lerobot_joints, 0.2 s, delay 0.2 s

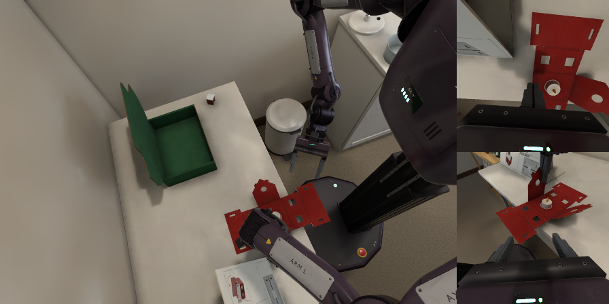R joints 35 56 -124 106 30 -5 -144, 240 -96 84, 38 67 -64, 87 -50 0, 81. L joints 59 21 -98 73 -67 -15 -34, 404 89 77, -15 -2 -99, 11 -99 0, 2. Torso joints 936. Base. Camera 494 212 994, -1 -44 -90, -98 19 -9
{"right_j1.pos": 35.4, "right_j2.pos": 56.5, "right_j3.pos": -123.8, "right_j4.pos": 106.0, "right_j5.pos": 30.1, "right_j6.pos": -5.5, "right_j7.pos": -143.8, "right_grip.pos": 74, "left_j1.pos": 58.8, "left_j2.pos": 21.4, "left_j3.pos": -98.2, "left_j4.pos": 73.3, "left_j5.pos": -67.0, "left_j6.pos": -14.9, "left_j7.pos": -33.6, "left_grip.pos": 1, "t1.pos": 935.8, "forward.pos": 0.0, "left.pos": 0.0, "turn_left.pos": 0.0}

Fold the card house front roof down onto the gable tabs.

{"right_j1.pos": 20.8, "right_j2.pos": 44.9, "right_j3.pos": -119.4, "right_j4.pos": 89.6, "right_j5.pos": 45.3, "right_j6.pos": -4.1, "right_j7.pos": -137.9, "right_grip.pos": 69, "left_j1.pos": 59.2, "left_j2.pos": 19.1, "left_j3.pos": -97.8, "left_j4.pos": 68.2, "left_j5.pos": -69.2, "left_j6.pos": -10.8, "left_j7.pos": -35.8, "left_grip.pos": 0, "t1.pos": 935.9, "forward.pos": 0.0, "left.pos": -0.1, "turn_left.pos": 0.0}
